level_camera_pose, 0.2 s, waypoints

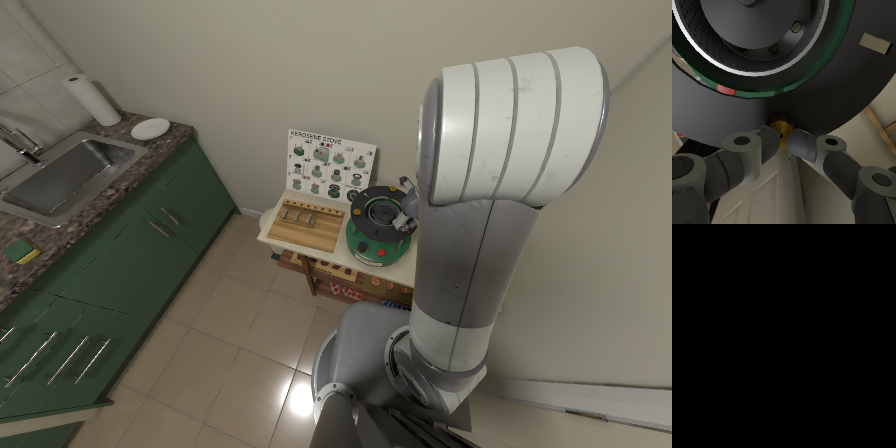R 254 656 415, 2 100 1, 92 -2 40, 4, tips 0 -16 173, 30 96 176, 0 12 176, -30 100 174. Base. Camera 1709, 0 84 54, 100 0 0
R563664354502600501592498540004t500500500i500500500m500500500r500500500 B500500500

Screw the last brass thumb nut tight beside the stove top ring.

R563665354503600500599497511000t500519491i500499500m500468481r500496502
